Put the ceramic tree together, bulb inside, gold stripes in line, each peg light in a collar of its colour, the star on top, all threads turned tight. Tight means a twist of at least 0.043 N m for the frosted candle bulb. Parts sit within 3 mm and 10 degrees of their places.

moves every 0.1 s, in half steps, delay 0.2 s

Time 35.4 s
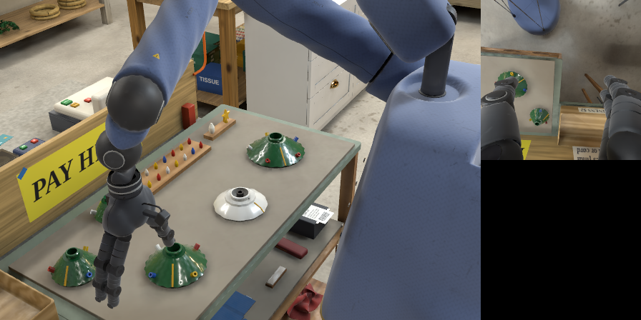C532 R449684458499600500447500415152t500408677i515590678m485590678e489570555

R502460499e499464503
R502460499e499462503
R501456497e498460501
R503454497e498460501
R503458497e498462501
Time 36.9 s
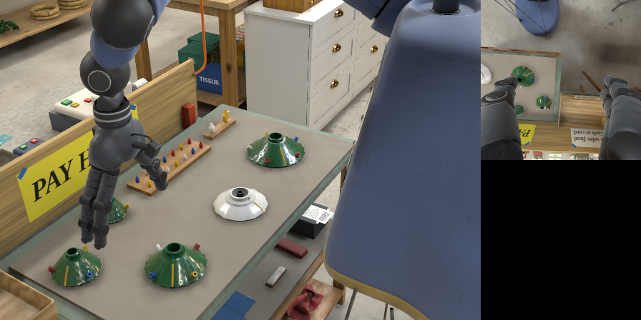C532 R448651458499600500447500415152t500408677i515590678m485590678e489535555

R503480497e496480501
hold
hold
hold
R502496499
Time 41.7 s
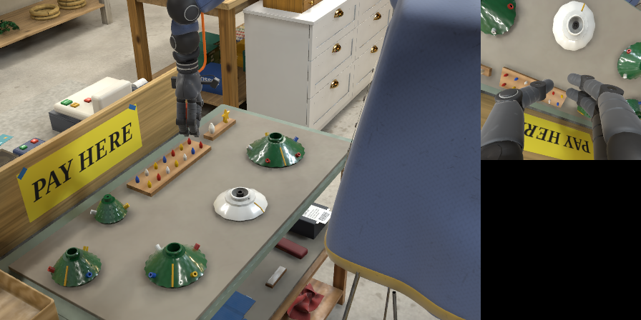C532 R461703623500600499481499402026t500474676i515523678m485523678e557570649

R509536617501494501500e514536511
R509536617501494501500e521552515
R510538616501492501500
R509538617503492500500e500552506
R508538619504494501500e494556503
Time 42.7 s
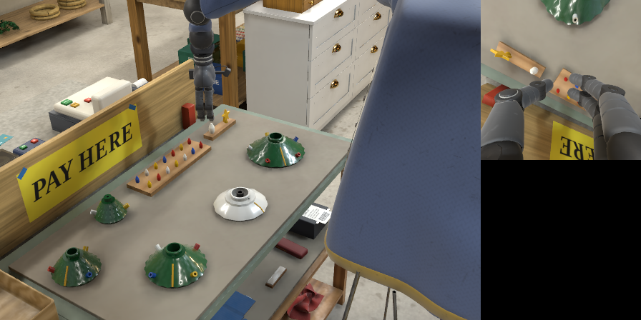C532 R467726688500600499493499400027t500474676i515524678m485524678e559594652

R501534540e470558488
R500532514e474544489
R499528501
R499514496
R501502496
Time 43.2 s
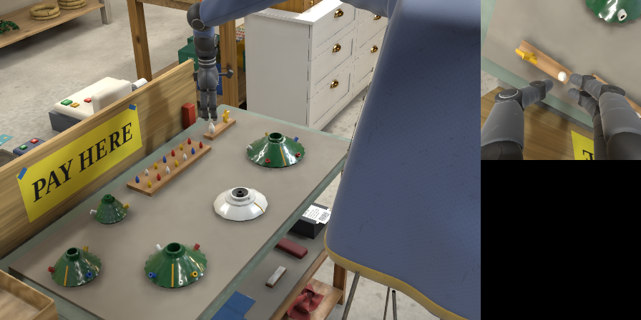C532 R467737703500600500496500400027t500474676i515524678m485524678e553604650

hold
hold
hold
hold
hold
hold
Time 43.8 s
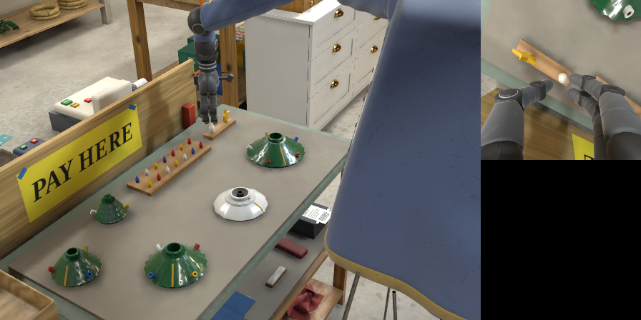C532 R467739702500600500496500400027t500474676i515524678m485524678e553605650

hold
R500494494
R500492492
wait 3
R500520497
R499542496
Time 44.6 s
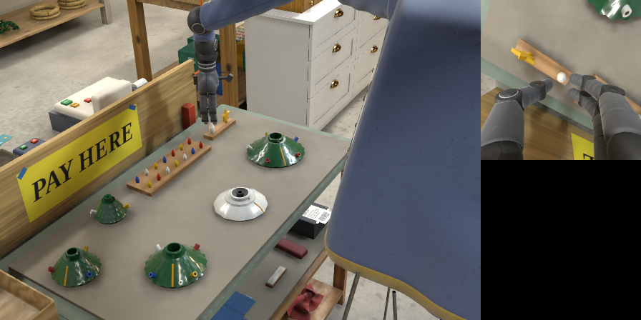C532 R467738702500600500496500400027t500474676i515524678m485524678e554604650

R500550494
R500540497500500500500
R501524496
R501506496
hold
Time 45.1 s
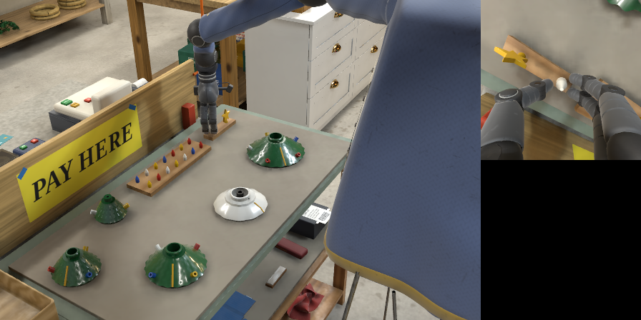C532 R466749702500600500496500400027t500474676i515524678m485524678e550612648

hold
hold
Rt500505500i500495500m500495500
hold
Rt500505500i500495500m500495500
Rt500505500i500495500m500495500
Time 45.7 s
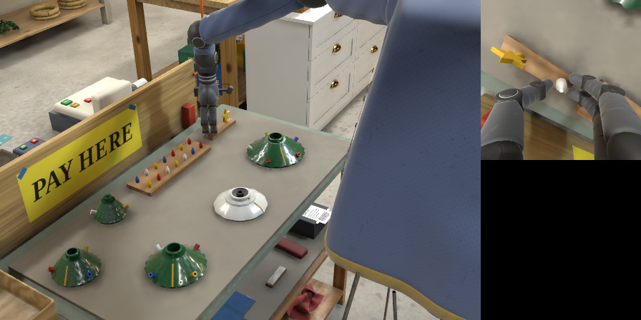C532 R466749702500600500496500400023t500477677i515522678m485522678e550612648

Rt500505500i500495500m500495500
Rt500505500i500495500m500495500
Rt500499500i500499500m500495500
Rt500499500m500495500
Rm500494500
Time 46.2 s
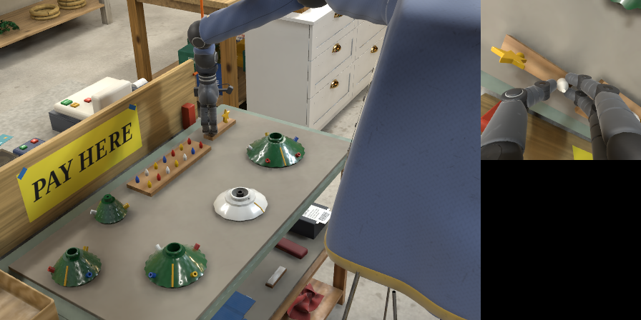C532 R466749702500600500496500400011t500482677i515517679m485515678e550612648

Rt500502499i500498499m500499499
Rt500505498i500496498m500498498
Rt500508497i500494498m500497498
Rm500496498
Rt500506498i500495499m500497499
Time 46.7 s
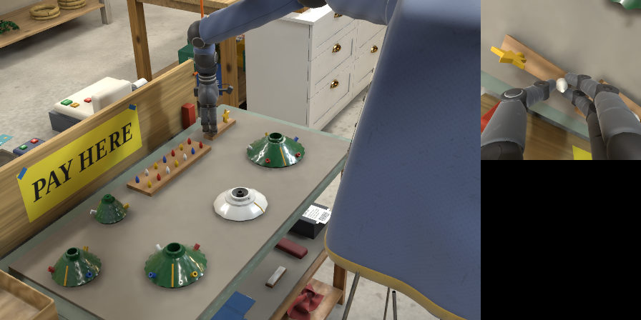C532 R466749702500600500496500400009t500482677i515516678m485512678e550612648

hold
hold
R501472499
R503448494500498500500
R507444479500484500500
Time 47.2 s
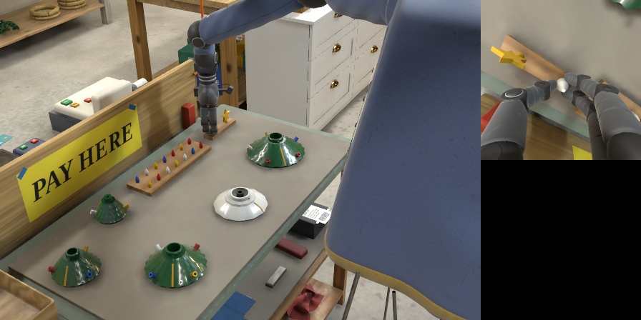C532 R466749702500600500496500400008t500483676i515516678m485512678e550611648

R511456457500466500500
R517470436500442500500
R521480415499420499500e533474512
R524482403497410500500t500506498i500494498m500496499
R524482398497406500500t500507497i500493497m500495498
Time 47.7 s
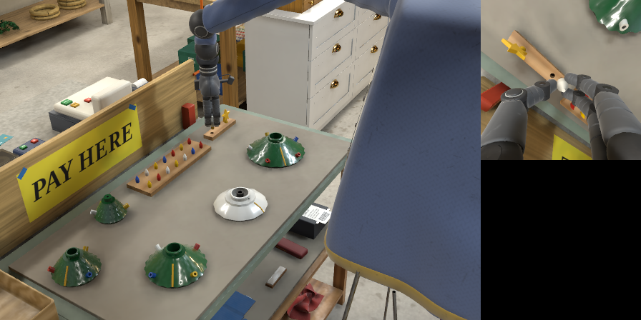C532 R469738692500600501528501404008t500483676i515516678m485512678e561599653

R527482395497404500500e531480511
R527480395497404500500e528484508
R528482399497404500500e528492508
R524482403499404499500e521494507
R523484405499406499500
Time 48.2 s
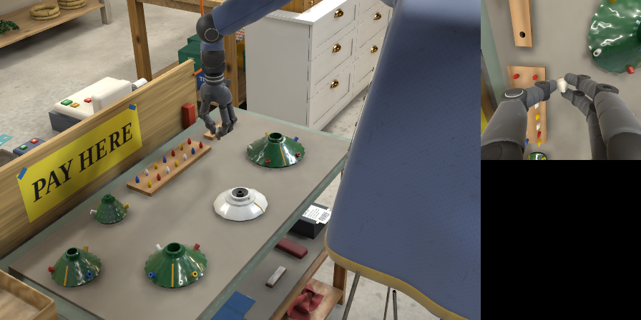C532 R476734665500600500592501461008t500483676i515515678m485511677e571592656

R523484405497406500500
R523484405497404500500e511504503
R523486405497404500500
R527488403499404499500e510512504
R525484399499404499500e501510501
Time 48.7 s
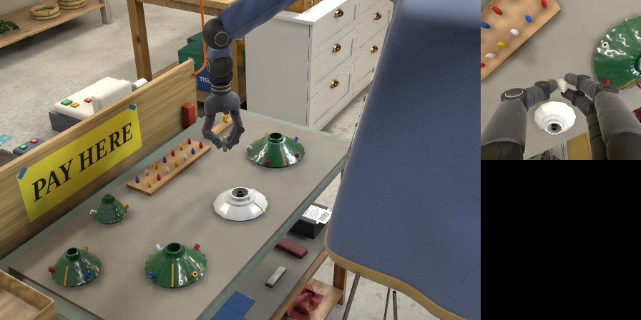C532 R482731640500600500588500548008t500483676i515515678m485511677e575589657

R525484396497406500500e491500497
R525484396497406500500e479482493
R527484398499410499500
R524486403500418500500
R520496419497440500500
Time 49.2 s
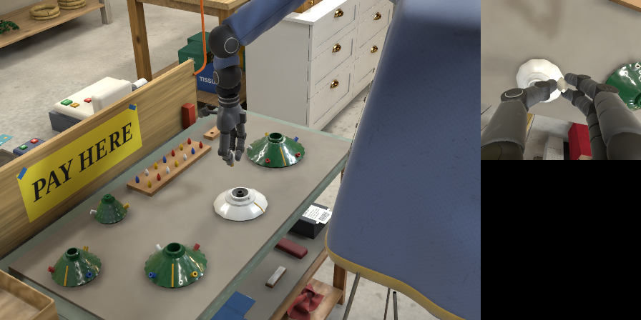C532 R489728613500600500519500598008t500483676i515515678m485511677e571587656

R516506440497462500500
R509518467499482499500
R503524489t500505498i500495498m500498499
R500518497
hold
